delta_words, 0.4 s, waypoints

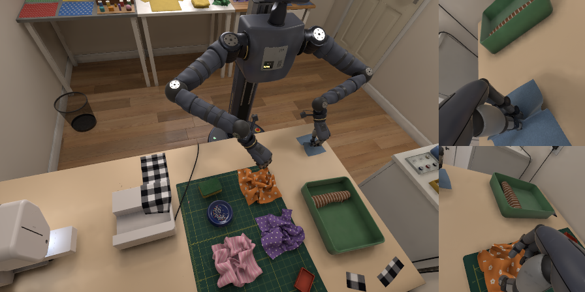R 248 814 511, 11 99 7, 86 -6 -50, 18, tips 15 23 124, 15 70 125, 7 43 74, -10 40 66, -22 40 60. L 584 911 702, 0 100 1, -36 0 93, 0, tips 15 -39 127, 25 -50 126, 8 -50 127, -10 -43 56, -22 -42 51. Base. Camera 1677, 6 81 58, 100 -8 0

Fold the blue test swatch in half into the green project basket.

R down 1 near 1 tipaway 0 close 1t500499500i500500500m500500500r500500500l500500500 L tipnear 1t501475491i496510496m497511494r500500500l501501501 B500500500
